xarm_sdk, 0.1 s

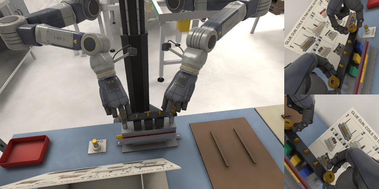R 531 -86 1033, 0 0 -100, 95 32 0, 30, tips 15 25 124, 24 69 125, 6 69 125, -10 40 64, -22 40 56. L 531 85 1032, -1 1 -100, -73 68 1, 29, tips 15 -24 124, 23 -69 125, 6 -69 126, -10 -40 63, -21 -39 57. Base. Camera 920 -44 1483, -72 5 -69, 11 99 -4
right.set_servo_cartesian([530.5, -86.3, 1032.9, -179.9, -0.1, 108.6])
right.set_gripper_position(262)
right.move_thumb(15.1, 24.7, 124.1)
right.move_index(23.9, 69.3, 125.4)
right.move_middle(6.0, 69.3, 125.0)
right.move_ring(-9.8, 39.8, 64.3)
right.move_little(-21.9, 39.9, 55.7)
left.set_servo_cartesian([530.8, 84.8, 1031.6, 179.5, 0.1, -133.1])
left.set_gripper_position(261)
left.move_thumb(15.4, -24.4, 124.5)
left.move_index(23.4, -68.7, 125.3)
left.move_middle(6.5, -69.2, 125.6)
left.move_ring(-9.9, -40.0, 63.1)
left.move_little(-21.3, -39.1, 56.8)
base.move(0.0, 0.0, 0.0)

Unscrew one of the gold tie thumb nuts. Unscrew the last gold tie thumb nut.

right.set_servo_cartesian([530.8, -86.2, 1032.3, -179.8, 0.0, 90.6])
right.set_gripper_position(266)
right.move_thumb(14.9, 24.5, 124.2)
right.move_index(23.8, 69.4, 125.3)
right.move_middle(6.0, 69.6, 125.0)
right.move_ring(-9.8, 39.7, 66.3)
right.move_little(-20.9, 38.9, 58.7)
left.set_servo_cartesian([532.1, 85.0, 1031.9, 179.9, -0.2, -151.2])
left.set_gripper_position(259)
left.move_thumb(15.2, -24.6, 124.4)
left.move_index(23.4, -68.4, 125.2)
left.move_middle(6.5, -69.2, 125.5)
left.move_ring(-9.9, -39.9, 64.4)
left.move_little(-21.3, -39.1, 58.8)
